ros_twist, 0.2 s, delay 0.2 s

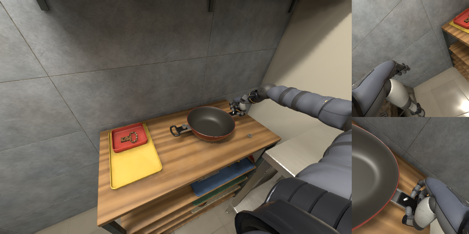R 503 -630 70, 0 0 -100, 99 -11 0, 14, tips 17 26 107, 18 65 109, 6 45 62, -10 42 56, -22 42 51. L 352 447 256, 0 0 -100, -100 0 0, 96, tips 15 12 123, 21 -106 124, 4 -106 125, -13 -107 122, -28 -104 102. Base. Head -27 39. Camera 127 -39 528, 69 -35 -63, -45 -89 0

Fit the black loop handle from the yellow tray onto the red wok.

right_twist: {linear: {x: 0.000, y: 0.000, z: 0.000}, angular: {x: 0.00, y: 0.00, z: 0.00}}
right_gripper: {position: 0.021}
right_thumb: {thumb_x: -0.004, thumb_y: -0.015, thumb_z: 0.000}
right_index: {index_x: -0.003, index_y: 0.022, index_z: 0.000}
right_middle: {middle_x: 0.000, middle_y: -0.003, middle_z: 0.005}
right_ring: {ring_x: 0.000, ring_y: 0.000, ring_z: 0.000}
right_little: {little_x: 0.000, little_y: 0.000, little_z: 0.000}
left_twist: {linear: {x: 0.000, y: 0.000, z: 0.000}, angular: {x: 0.00, y: 0.00, z: 0.00}}
left_gripper: {position: 0.096}
left_thumb: {thumb_x: 0.000, thumb_y: 0.000, thumb_z: 0.000}
left_index: {index_x: 0.000, index_y: 0.000, index_z: 0.000}
left_middle: {middle_x: 0.000, middle_y: 0.000, middle_z: 0.000}
left_ring: {ring_x: 0.000, ring_y: 0.000, ring_z: 0.000}
left_little: {little_x: 0.000, little_y: 0.000, little_z: 0.000}
cmd_vel: {linear: {x: 0.000, y: 0.000}, angular: {z: 0.00}}
head: {pan: 0.00, tilt: 0.00}
